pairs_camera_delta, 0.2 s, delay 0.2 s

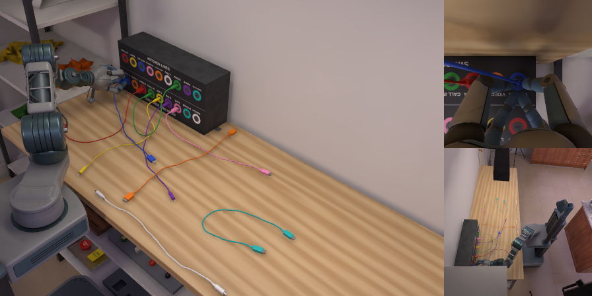R -430 -299 1879, 60 -14 79, -33 -94 9, 14, tips 0 -24 156, 24 0 157, 0 10 151, -10 0 151. Base. Camera 1026, 5 -79 -62

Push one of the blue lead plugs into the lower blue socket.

position x=+1 y=+0 z=+1 rotation rx=-0.1 ry=+0.0 rz=+0.0 grip=+24 thumb thumb_x=+0 thumb_y=-9 thumb_z=+0 index index_x=+9 index_y=+0 index_z=+0 middle middle_x=+0 middle_y=+17 middle_z=+4 ring ring_x=-16 ring_y=+0 ring_z=+4 | base forward=+0 left=+0 turn_left=+0.0
